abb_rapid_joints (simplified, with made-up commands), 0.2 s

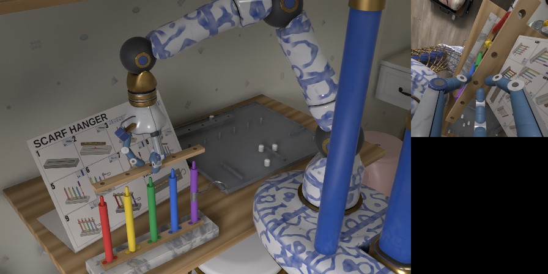R joints -24 25 49 94 -17 72 76, 268 395 258, -5 -1 -100, 100 0 -5, 24, tips 0 -25 147, 14 11 144, -14 11 144. Torso joints 587. Base. Camera -531 822 834, 70 -51 -49, -59 -81 0
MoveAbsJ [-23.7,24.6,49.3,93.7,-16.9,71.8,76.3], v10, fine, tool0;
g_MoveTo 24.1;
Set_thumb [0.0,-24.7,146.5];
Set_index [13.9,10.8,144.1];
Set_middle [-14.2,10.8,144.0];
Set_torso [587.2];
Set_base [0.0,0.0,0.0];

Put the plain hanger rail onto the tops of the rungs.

MoveAbsJ [-25.0,25.7,49.0,93.7,-17.5,70.7,77.3], v60, fine, tool0;
g_MoveTo 9.2;
Set_thumb [0.0,-16.1,143.2];
Set_index [10.7,5.9,142.2];
Set_middle [-11.0,5.9,142.1];
Set_base [0.0,0.1,0.0];
